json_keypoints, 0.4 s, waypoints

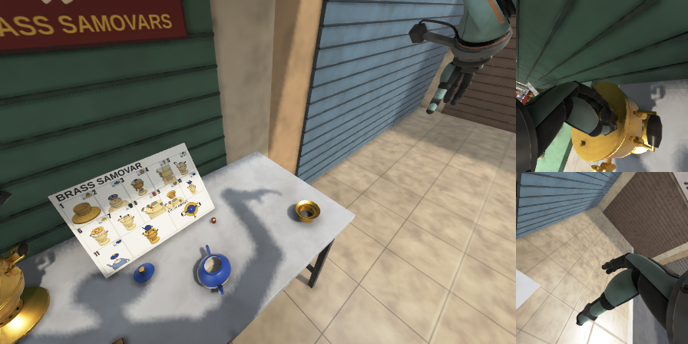R 521 -440 529, 0 0 -100, 50 -87 1, 81, tips 13 -10 103, 18 89 104, 3 90 105. L 435 591 246, 0 1 -100, -10 -100 -1, 28, tips 13 -19 105, 19 -59 105, 5 -60 106. Base. Camera 135 -9 689, 77 -9 -63, -10 -99 1
{"right": {"points": [520.8, -439.3, 649.2, 496.1, -396.2, 528.9, 546.4, -483.3, 529.5], "thumb": [12.6, -10.4, 103.3], "index": [17.8, 89.0, 104.3], "middle": [3.4, 89.6, 105.3]}, "left": {"points": [435.4, 589.6, 366.3, 433.1, 566.4, 246.1, 437.7, 614.6, 246.5], "thumb": [12.8, -18.9, 104.7], "index": [19.5, -59.4, 105.1], "middle": [4.8, -60.4, 105.6]}, "base": [0.0, 0.0, 0.000]}

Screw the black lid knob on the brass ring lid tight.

{"right": {"points": [519.0, -439.1, 650.0, 494.6, -395.9, 529.7, 544.9, -483.0, 530.3], "thumb": [12.6, -10.3, 103.3]}, "left": {"points": [434.4, 589.6, 365.6, 431.8, 566.2, 245.5, 436.5, 614.4, 245.8], "thumb": [12.5, -18.2, 104.7], "index": [19.4, -59.5, 105.1], "middle": [4.9, -59.6, 105.6]}, "base": [-0.1, 0.1, 0.000]}
